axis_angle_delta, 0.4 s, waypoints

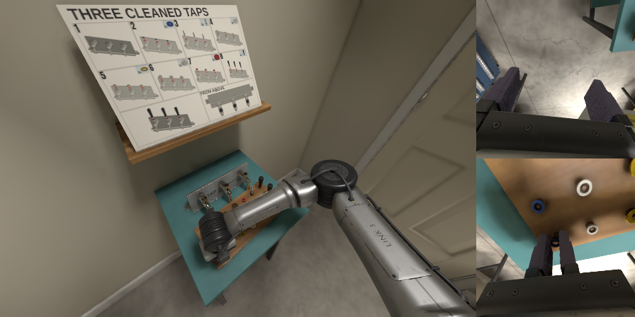R 411 -22 836, 0 0 -100, 18 -98 0, 14. L 356 353 1175, 0 0 -100, 0 -100 0, 94. Base. Head -19 44. Camera 238 -26 1424, 68 -23 -69, -32 -95 0

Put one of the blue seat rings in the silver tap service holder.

right position: 3.4 0.2 4.4; rotation: 0.05 -0.64 -0.77 1.1; gripper: 1.0
left position: 0.0 0.0 0.0
base: 0.0 0.0 0.0
